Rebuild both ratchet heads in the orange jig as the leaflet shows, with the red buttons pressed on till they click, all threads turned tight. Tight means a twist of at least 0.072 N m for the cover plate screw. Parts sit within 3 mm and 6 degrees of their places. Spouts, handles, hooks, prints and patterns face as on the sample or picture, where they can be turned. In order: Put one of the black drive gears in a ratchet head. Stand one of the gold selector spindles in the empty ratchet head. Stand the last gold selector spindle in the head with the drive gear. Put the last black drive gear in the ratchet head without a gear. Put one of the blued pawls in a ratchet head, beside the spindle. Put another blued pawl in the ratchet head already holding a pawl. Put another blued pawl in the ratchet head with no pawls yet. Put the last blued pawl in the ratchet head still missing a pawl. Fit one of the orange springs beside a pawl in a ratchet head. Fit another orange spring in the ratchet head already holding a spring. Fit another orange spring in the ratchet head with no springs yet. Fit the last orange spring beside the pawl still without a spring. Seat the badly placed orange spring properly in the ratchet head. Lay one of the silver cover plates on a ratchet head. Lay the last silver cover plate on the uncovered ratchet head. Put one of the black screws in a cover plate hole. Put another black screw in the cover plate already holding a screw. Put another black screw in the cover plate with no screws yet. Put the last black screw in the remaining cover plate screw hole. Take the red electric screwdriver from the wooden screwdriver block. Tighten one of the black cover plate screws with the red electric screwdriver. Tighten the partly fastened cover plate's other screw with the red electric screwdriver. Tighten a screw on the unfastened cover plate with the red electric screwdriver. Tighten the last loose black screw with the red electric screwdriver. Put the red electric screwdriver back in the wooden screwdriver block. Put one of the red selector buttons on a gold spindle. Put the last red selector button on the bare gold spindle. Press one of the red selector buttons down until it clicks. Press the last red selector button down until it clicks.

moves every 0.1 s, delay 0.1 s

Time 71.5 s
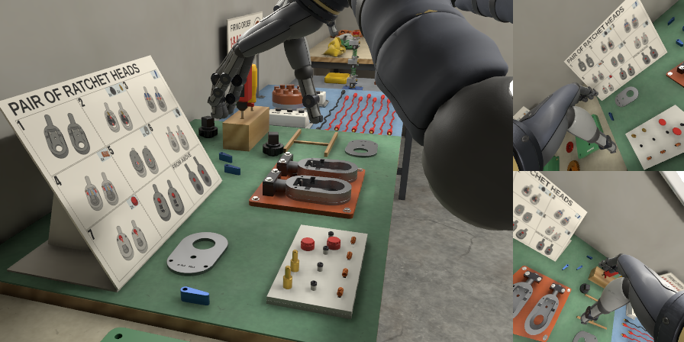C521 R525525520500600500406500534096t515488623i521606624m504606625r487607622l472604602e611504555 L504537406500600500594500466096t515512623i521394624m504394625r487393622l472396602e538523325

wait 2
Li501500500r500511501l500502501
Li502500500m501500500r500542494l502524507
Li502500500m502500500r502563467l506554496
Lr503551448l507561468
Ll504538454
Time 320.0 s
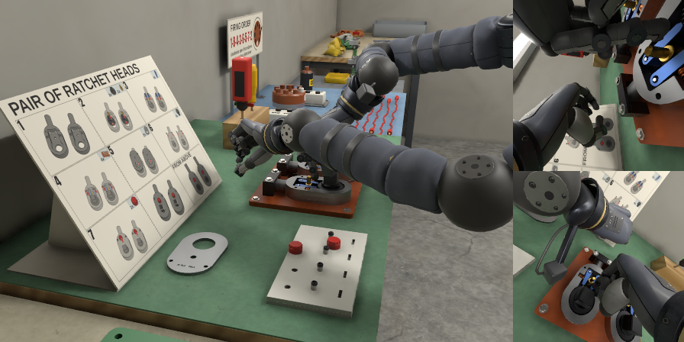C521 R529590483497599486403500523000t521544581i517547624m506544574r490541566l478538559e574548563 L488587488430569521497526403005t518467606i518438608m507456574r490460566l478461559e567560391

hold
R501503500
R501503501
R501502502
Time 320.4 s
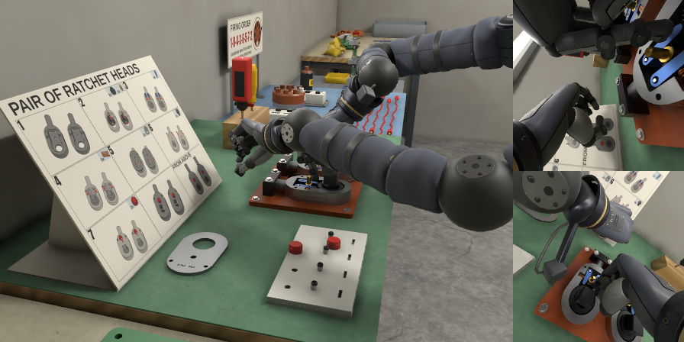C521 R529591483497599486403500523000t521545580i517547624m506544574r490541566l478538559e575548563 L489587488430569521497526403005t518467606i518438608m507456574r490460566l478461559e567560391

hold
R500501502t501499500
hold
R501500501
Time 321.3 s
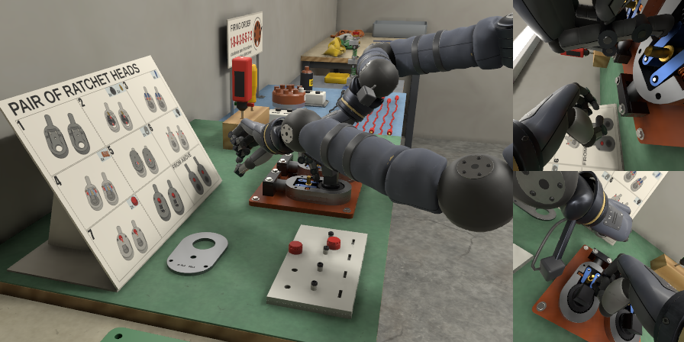C521 R529591484497599486403500523000t521544580i517547624m506544574r490541566l478538559e575548564 L488587488430569521497526403005t518467606i518438608m507456574r490460566l478461559e567560391

R500493500i499502501
R499490500e497491499
R499491500i500499500e498492501
R500494500
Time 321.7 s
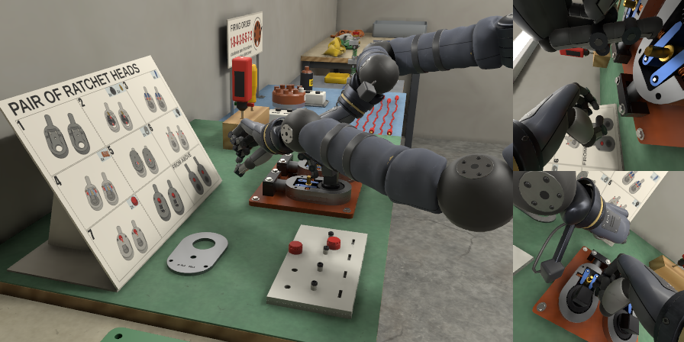C521 R529588484497599486403500523000t521544580i517549625m506544574r490541566l478538559e575545564 L488587488430569521497526403005t518467606i518438608m507456574r490460566l478461559e567560391

hold
Ri500499500
hold
R500501500501500500500
R501501499501500503500
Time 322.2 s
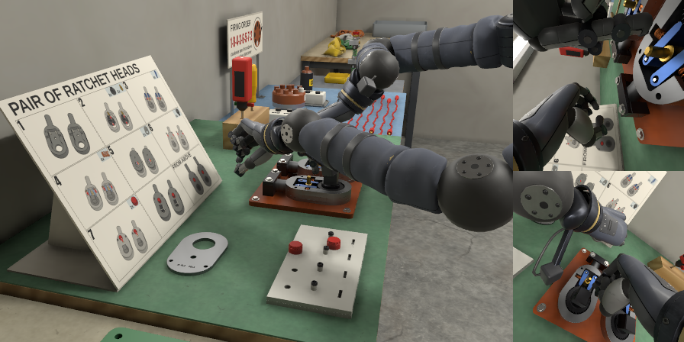C521 R529587484497599486403500523000t521544580i517547624m506544574r490541566l478538559e575545564 L488587488430569521497526403005t518467606i518438608m507456574r490460566l478461559e567560391

R501501499502500506500
R502502499503499510500
R503503498503499514500
R503504498503500515500
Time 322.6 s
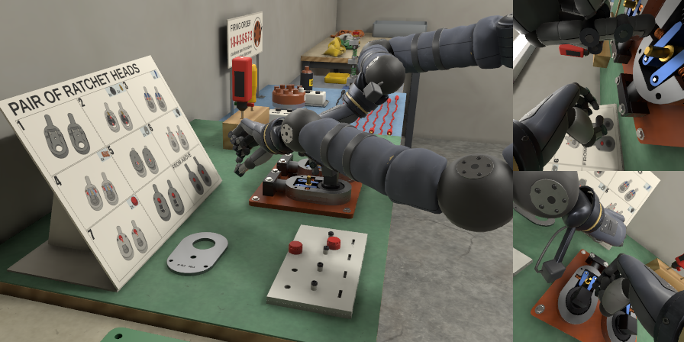C521 R529588484483598490404485522000t521545580i517548624m506544574r490541566l478539559e575547563 L488587488430569521497526403005t518467606i518438608m507456574r490460566l478461559e567560391

R503504497503500515500
R502503498503500512500
R501502498502500509500
R501502499501500505500
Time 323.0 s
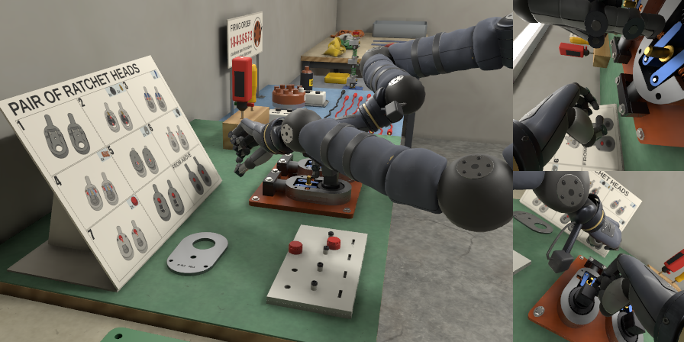C521 R529589483467594494408469521000t521545580i517548624m506544574r490541566l478539559e575551562 L488587488430569521497526403005t518467606i518438608m507456574r490460566l478461559e567560391

R501503499
R500505499t501499500
R500507499
Rt501498501
